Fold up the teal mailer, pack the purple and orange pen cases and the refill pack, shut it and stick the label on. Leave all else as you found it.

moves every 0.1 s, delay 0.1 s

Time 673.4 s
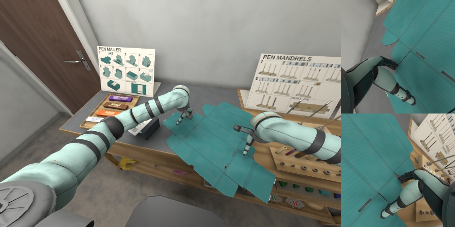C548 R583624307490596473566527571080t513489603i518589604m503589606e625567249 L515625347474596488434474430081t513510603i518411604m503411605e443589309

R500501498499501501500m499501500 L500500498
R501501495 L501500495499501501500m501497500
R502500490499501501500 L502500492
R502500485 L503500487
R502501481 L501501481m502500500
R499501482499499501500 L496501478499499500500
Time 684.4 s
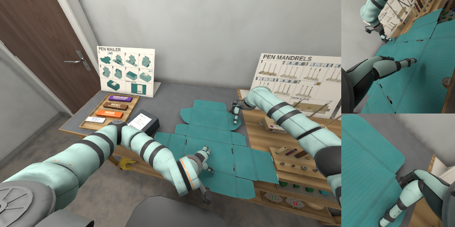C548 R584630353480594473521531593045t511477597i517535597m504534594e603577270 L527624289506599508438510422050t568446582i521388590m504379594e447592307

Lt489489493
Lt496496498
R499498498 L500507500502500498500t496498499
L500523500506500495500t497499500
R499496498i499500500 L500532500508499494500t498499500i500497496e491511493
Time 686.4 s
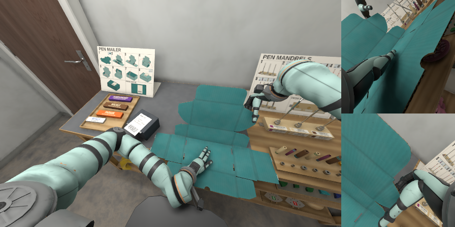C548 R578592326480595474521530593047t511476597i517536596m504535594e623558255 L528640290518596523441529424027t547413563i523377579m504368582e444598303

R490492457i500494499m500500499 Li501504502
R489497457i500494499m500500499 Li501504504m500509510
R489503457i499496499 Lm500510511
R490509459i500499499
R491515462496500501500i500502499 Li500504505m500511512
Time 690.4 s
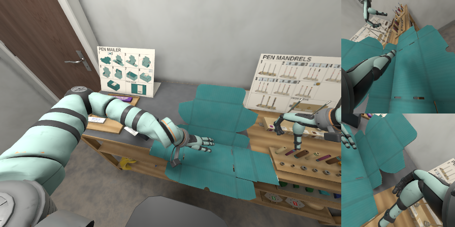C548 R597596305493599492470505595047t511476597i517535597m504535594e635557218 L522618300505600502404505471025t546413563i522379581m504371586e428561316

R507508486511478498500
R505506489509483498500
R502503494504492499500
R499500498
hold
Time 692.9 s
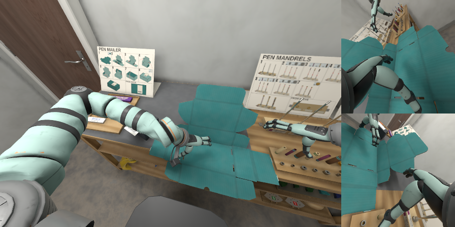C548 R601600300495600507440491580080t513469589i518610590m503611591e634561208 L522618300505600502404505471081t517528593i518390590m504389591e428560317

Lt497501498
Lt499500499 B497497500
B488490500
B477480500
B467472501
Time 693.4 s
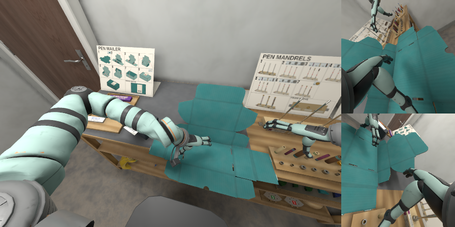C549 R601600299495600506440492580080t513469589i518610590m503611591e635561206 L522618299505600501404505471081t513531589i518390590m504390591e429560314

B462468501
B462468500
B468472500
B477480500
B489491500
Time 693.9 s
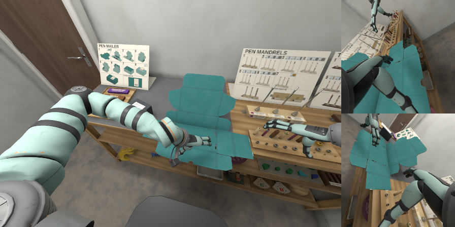C548 R601600300495600508440491580080t513469589i518610590m503611591e633562211 L521617301504600502404505471081t513531589i518390590m504390591e427561319

hold
hold
hold
hold
hold
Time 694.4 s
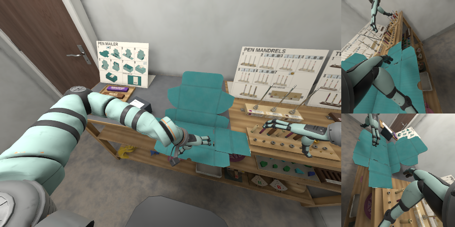C549 R601600300495600507440492580080t513469589i518610590m503611591e635561208 L522618300505600501404505471081t513531589i518390590m504390591e428560315

hold
hold
hold
R483503506500494499500t500504504i500496504m500496504 L486499509500501500500t500496504i500506504m500504504
R469507511501488498500t500510508i500490508m500490508 L473499518500502499500t500491508i500511508m500510508
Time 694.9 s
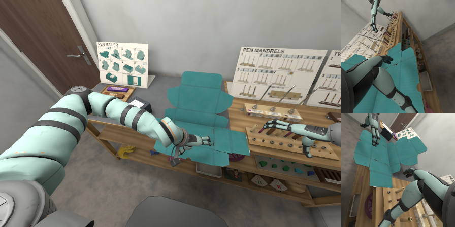C548 R601600300495600507440492580080t513469589i518610590m503611591e634562208 L521618300505600502404505471081t513531589i518390590m504390591e428560316

R464507514501487497500t500511509i500489509m500488509 L468500521500503499500t500489509i500512509m500512509
R463507514501487498500t500509506i500488508m500487508 L469500521t500491506i500511508m500513508
R464508513501486498500t500505503i500488507m500487507 L469500521500502500500i500512507m500512507
R465508513501486498500t500504502i500494503m500495503 L469500521500503500500t500496502i500513506m500512505
R465508513501487498500t500505503i500495503m500496503 L470499522500503500500t500496503i500513504m500512503
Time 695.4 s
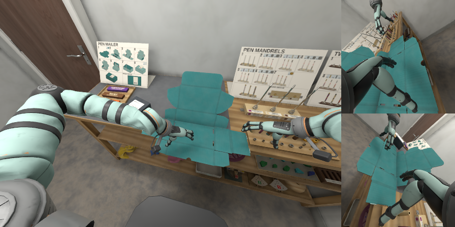C548 R583605307498600507422494562080t513481598i518595601m503594603e632572225 L506618311506600501403506475081t513519598i518406601m504406603e410554310

R465508513501487498500t500506504 L470499521500502500500t500494503i500510502m500511501
R465508513501487499500t500504502i500499500m500498500 L470499521500502499500t500493503i500507500m500506500
R464508513501487499500t500510502i500490503m500494501 L470500521500503499500t500491503i500505500m500505500
R465508513502487498500t500503501i500499500m500499500 L470500521t500489502i500504500m500505500
R465509514502487498500i500503499 L471500522500502500500m500504500
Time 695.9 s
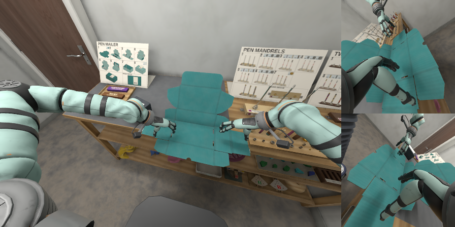C548 R563611315499600507409496540080t513488602i518586605m503589605e623580244 L489619324507600501402507480077t513510603i518421605m504420605e399546303

R465510513501490499500t502498500 L475502525501501499500t500493500i500501500
R466511512501493499500t501499500e474513526 L481503529501498497500t500497500
R467512512501496499500t500499500e474514522 L484504532501497496500t500495501i500503500m500502500
R468513512 L487505533501496496500t500498500i500500501m499500500
R470514510t499500500 L489505533501495497500i500499500
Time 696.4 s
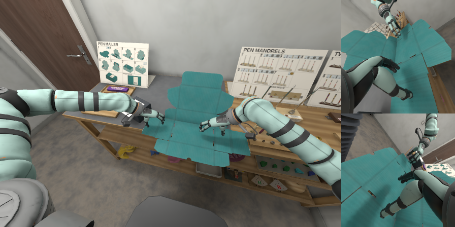C548 R544618323500600509403498524080t514490603i518588605m503589605e610587259 L477620340512599502403512479063t513499605i518424605m504424605e394549299

R474514508 L493504533502494497500i500499500m500499500
R483514506 L502503532501492500500e515507512
R491514503 L512501529500491502500e523499518
R497512500 L516500525500493503500
R501510498 L515500520500497504500
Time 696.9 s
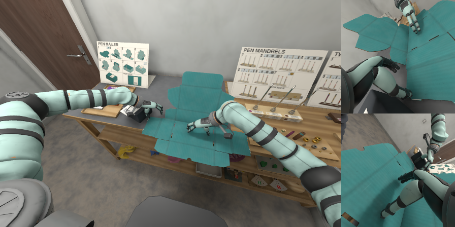C548 R532627328501600509403499524080t513489603i518588604m503589605e601592264 L476624358514599504407514467062t513498604i518424606m503424605e400554303

R501505498 L514500512500505503500
L513501507500513502500
Rm501500501 L512501504501517501500
L512500502501518501500
Rt502501500 L511500500500518501500
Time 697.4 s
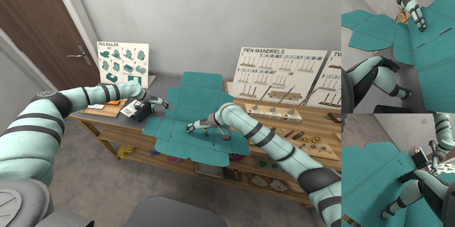C548 R532628328500600510403498524080t512489603i518589604m503589604e600593264 L483625366510599502402510480062t513498604i518424606m503424605e411560310

L510500500500517501500
R501505499 L506499500500510501500
Rt502502501 L503498500
Rm501500501
Rt502502501i500501500
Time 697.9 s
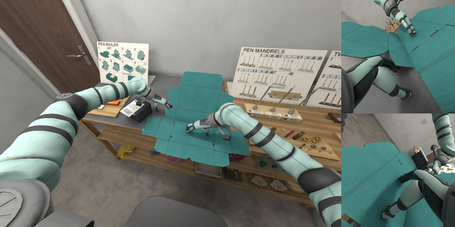C548 R532628328500600510403497524080t512488603i518589604m503590605e600593264 L487625366509600499400509503062t513498604i518424606m503424605e418564313

Rm502501502
Rt503502501
hold
Rt502502501 L501499500
hold
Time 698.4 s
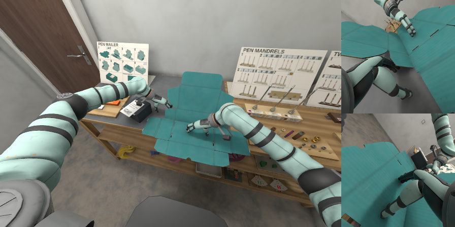C548 R532628328499599510403497524080t513489603i518589604m504590606e600593264 L487625366509600499400509503062t513498604i518424606m503424605e418564313

hold
Rm501501500
hold
L496496495500501500500
L490492487500503500500
L490489480501506501500
L494488477502507503500
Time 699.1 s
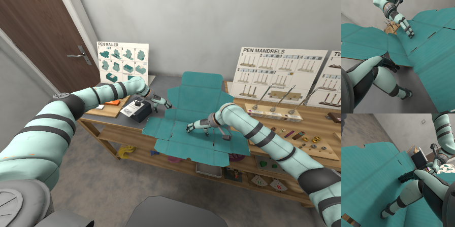C548 R532628328499599510403497524080t513489603i518589604m504590605e600593264 L485624363509600499401509505062t513498604i517424605m503424605e415563312

Rt502502501 L500489476502507505500
L507490476502506506500
L512491477502504506500
L516492478502504506500
Rt502503501 L522493478502501504500i502497499
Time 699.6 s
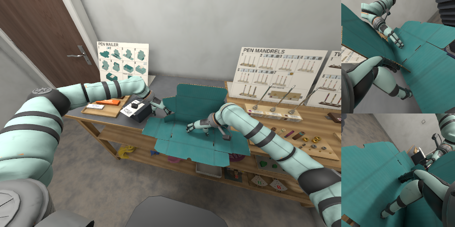C548 R532628328499599510403497524080t513489603i518589604m505589605e600593264 L485619351500600504401499516061t513498604i516426606m503424605e410556310

Rm498505500 L527495479502495502500i502497499
Rt500503501m498508500 L530497483502491501500
Rm498508500 L530498488502490500500i500499500m501493499e514490507
Rm498507500 L527501495502490500500m501493499
Rm499506500 L523504502501490499500m500495499
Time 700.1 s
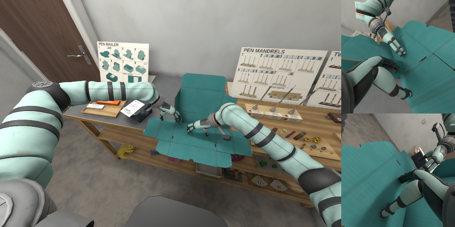C548 R532628328500600510403497524080t513491604i518589604m504588605e600593264 L497618343497600507400497505061t513498604i518423605m503425605e414551312

Rt501500500 L517504505501492499500m500497500
L510503505501495499500i500501500
L498499501500501500500
Rt499500500m499502500 L485494494499508501500
L476492495499512501500
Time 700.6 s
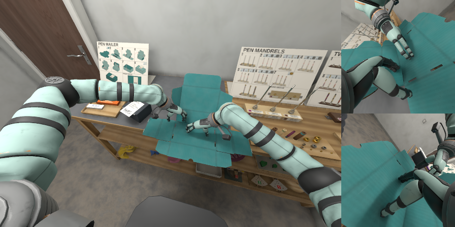C548 R532628328500600510403498524080t514491604i518589604m503592605e600593265 L504619344497600508400497494063t513498604i518424605m504421605e418551314

Rt499499500m500501500 L471494503498513502500m500501500
L470496502498511501500
Rm500501500 L471498490m500502500
Rm500501500 L478499486
Rt499500499m500501500 L490499492
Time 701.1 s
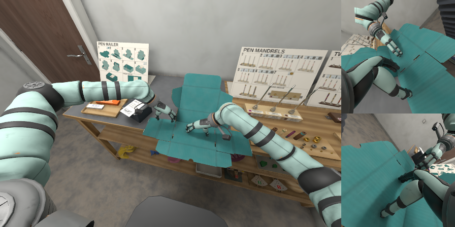C548 R532628328500600510403498524080t514490603i518589604m503591605e600593265 L489617341497600506401496513062t513498604i518424605m504422605e407551309

Rt499500499m500500501 L498500498
Rm501500500
Rt499502501i500498500m500498500
Rt499508503i500495502m500496501
R503502499t499511503i500494502m500495501 L501499498t500502500i500498500m500498500
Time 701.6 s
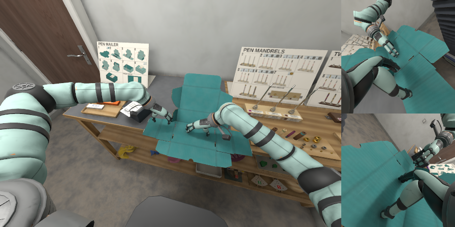C548 R532628328500600510403498524080t513489602i518589604m503591605e600593265 L486617339497600506401496513062t513498604i518424605m504423605e405551307

R506489495t499502501i500502499m500502499 L502500493500502499500t500508500i500492500m500493500
R510475490499500501500t501488494i500511494m500510493 L503502487501505497500t500512499i500488499m500487500
R513475479499501504500t500476486i500524485m500520488 L505502483501505497500m500490500
R514484467500502507500t499480486i500519487m500515490 L506501483501505497500i500495499
R515491461499503509500i500512490m500510492 L509501485501504497500e503502502
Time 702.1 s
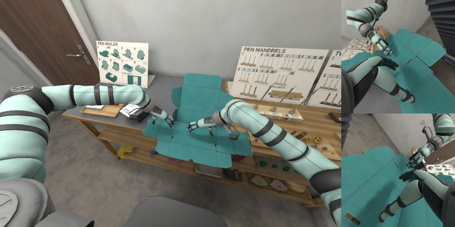C549 R535621323498600509403496525080t514480599i518598599m503600599e606589261 L487618334500600507402499518081t513509604i518413604m504412605e403552305

R516495460499503509500i500505496 L513502489501502498500
R516498461499503509500t500498498e520509458 L516502493500502499500
R515499462498502509500e517508456 L517501496
R511502461498501508500 L516500498
R505507461499501506500 L516500497
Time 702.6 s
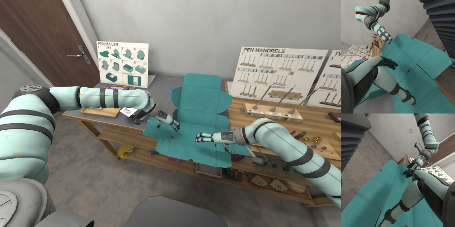C548 R543618302482598509407480530080t512469589i518610590m503610591e618594239 L495620330504600508403502523081t513510603i518411604m504411605e407553308

R498513463500500504500 L516500497
R492518465500498503500 L516500498
R491521469500498502500 L516501498
R492522474500498501500 L516501498
R495523485e491514483 L516500498
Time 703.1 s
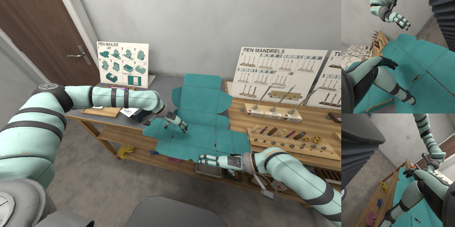C548 R541627283475596509408473530080t512469589i518610590m503610591e620599219 L504621329504600507403502523081t513510603i518411604m504411605e414555312

R497522497 L516500498
R499519503 L516501500
R500515505500500500500 L516501502
R500508508 L515501504
R500501510 L514501506
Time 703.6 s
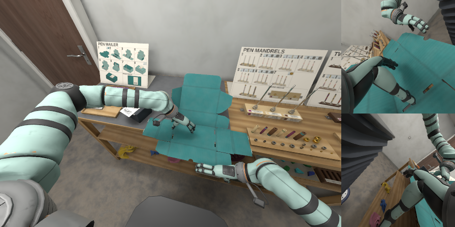C548 R540638281474596508408473529080t512469589i518610590m503610591e616605215 L513622329504600507403502523081t513510603i518411604m504411605e422556315

R500499510500500500500 L512502508
R500498510 L511502510
R500498506 L510502511
R499500501501502501500m500501500 L509503510
R498506490504509506500 L506505506
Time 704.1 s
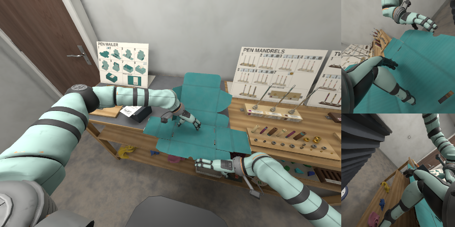C548 R540639286474596508408473528080t512469589i518610590m503610591e615605219 L520623335504600507403502523081t513510603i518411604m504411605e430560317

R498512481507517512500 L501507501
R499512484509520514500 L499508498
R499511492510521514500e466518445 L499509498
R499512496510521514500e460517451 L499508500
R499512498510521513500 L499507500
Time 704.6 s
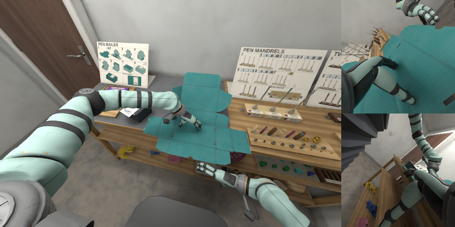C548 R539644282460587529427450548080t512469589i518610590m503611591e605613194 L522628337504600508403502523081t513511603i518411604m504411605e432563317

R498509504509519511500 L499507500
R496506511507515508500 Lm500499501
R494501516504508505500 L499507501m500499501
R493496517m498500500
R495496512
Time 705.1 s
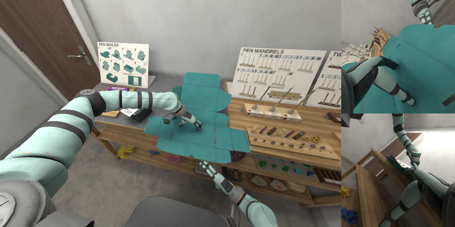C548 R538648286457573553454432557080t512469589i518610590m505610591e586620183 L522628338505600508403503523081t512512603i518411604m503410604e433564318

Lt501498501
Rm497501499 L499507500500500501500m500499502
hold
Lt501497501
R501497501
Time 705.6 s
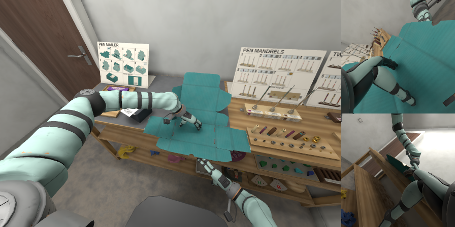C548 R536648289457573554454431556080t512469589i518610590m504610591e586621185 L522628338505600508403503523081t512511603i518411604m503411605e433564318

R502488499496498498500m498502499
R503478497494495495500
R502471499492492493500 Lt502497501
R502467504489490491500 Lm500499500
R503467510488491489500e521498540
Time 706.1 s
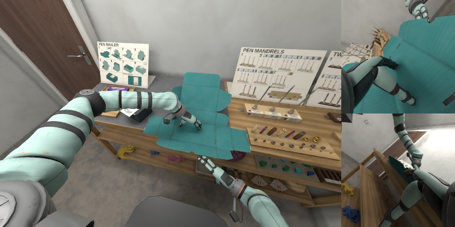C548 R537640288459579545446439558080t512469589i518610590m502609592e594618189 L522628338506599508403504523081t513511603i518411604m503411606e433564318

R504468515488492488500m500504497e522496550
R505471517488496487500
R506474519488500487500
R506478521489502488500m498504497 Lt501496501m500498501
R506482522489502489500m498504497
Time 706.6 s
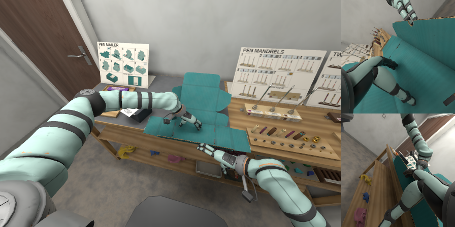C548 R540625295475594522429467562080t512469589i518610590m504610591e605615215 L522628338505600508403503523081t513511603i518411604m504410605e433564318

R506488523491503490500
R506494523493503492500 Lt502496501
R506501521496502496500m497503498e497494523 Lt502495501
R505505518499502499500m496503498e494502510
R504506513m495503499e494503505
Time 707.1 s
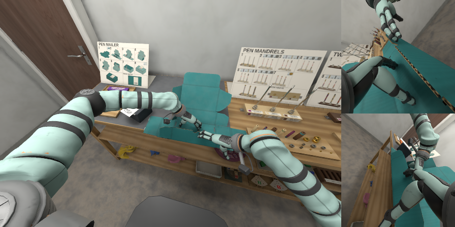C548 R543621306491599509428487568080t512469589i518610590m505611590e609607236 L522628337505600508403503523081t513511603i518411604m504410605e433564318

R503505509 Lt502495501
R502504506 Lt502495501
R501502503m496501500 Lt502494501m500500501
R501501502499502499500m495501500 Lt502495500
R501500501 Lt502496500m500501500
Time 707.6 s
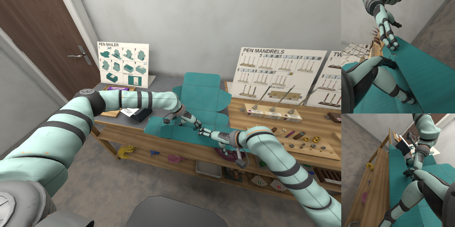C548 R544623310491599509428487569080t512469589i518610590m504612590e607608238 L522628338505600509403503523081t513510603i518411604m503409605e433564318

R500496495499500500500
R500492489m495501500 Lt501499501
R503491482500499501500 Lt500497502i500501501m500503501
R506494476501499502500m497499501 Lt500488503i500507502m500506501
R511499474504499505500m498498501 Lt500479503i499513503m500509502
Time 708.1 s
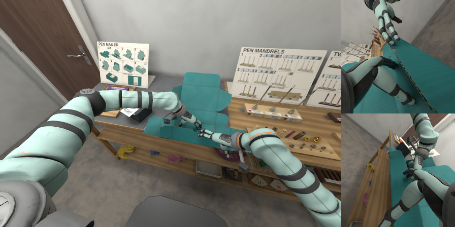C548 R544621305490599509428486568080t512469589i518610590m501613590e610607235 L522628337505600508403503523081t513512603i518411604m504410605e433563318

R516505475507498508500m499498501e504509448 Lt500478504i499512503m500508502
R520509478507498508500 Lt500484504i500506502m500505502
R524511480505498506500m501499500 Lt501490503i500502501m500503501
R532510483499492498500 L498508500t501495502i500499500m500502501
R539509485493486489500m502500500e529466497 Lt501497501i500498500m500501501
